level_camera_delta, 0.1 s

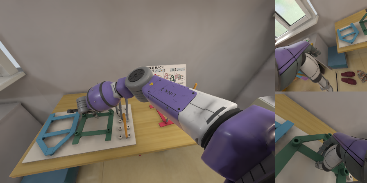R -261 517 418, 0 100 1, -10 -1 99, 19, tips 15 28 125, 23 62 126, 6 63 125, -10 40 60. L -505 225 -153, 0 100 0, 56 0 -83, 96, tips 15 12 123, 21 -106 124, 4 -106 125, -13 -107 122. Base. Head -34 38. Camera 591, 0 62 79, 100 0 0

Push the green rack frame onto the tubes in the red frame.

R500447500499502500485t502521493i499490497m500491496r500500498 L500500500 B500500500
